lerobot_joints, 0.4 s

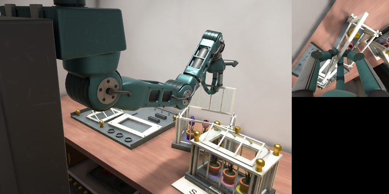R joints 6 67 71 10 -96 168, 691 -41 248, 6 -1 -100, -98 -19 -6, 2, tips 0 -15 152, 5 3 151, -6 4 153. Torso joints 588. Base. Camera -274 -434 573, 74 58 -34, 62 -78 2
{"j1.pos": 5.7, "j2.pos": 67.5, "j3.pos": 70.5, "j4.pos": 10.5, "j5.pos": -95.6, "j6.pos": 168.3, "grip.pos": 2, "thumb_x.pos": 0.0, "thumb_y.pos": -15.0, "thumb_z.pos": 152.1, "index_x.pos": 5.2, "index_y.pos": 3.0, "index_z.pos": 151.2, "middle_x.pos": -6.4, "middle_y.pos": 3.7, "middle_z.pos": 152.5, "t1.pos": 587.7, "forward.pos": 0.0, "left.pos": 0.0, "turn_left.pos": 0.0}

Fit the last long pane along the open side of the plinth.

{"j1.pos": 5.8, "j2.pos": 66.5, "j3.pos": 70.9, "j4.pos": 10.5, "j5.pos": -95.0, "j6.pos": 168.2, "grip.pos": 0, "thumb_x.pos": 0.0, "thumb_y.pos": -5.4, "thumb_z.pos": 147.1, "index_x.pos": -4.4, "index_y.pos": -3.2, "index_z.pos": 145.1, "middle_x.pos": 5.9, "middle_y.pos": -3.3, "middle_z.pos": 144.5, "t1.pos": 587.7, "forward.pos": 0.1, "left.pos": 0.0, "turn_left.pos": 0.0}
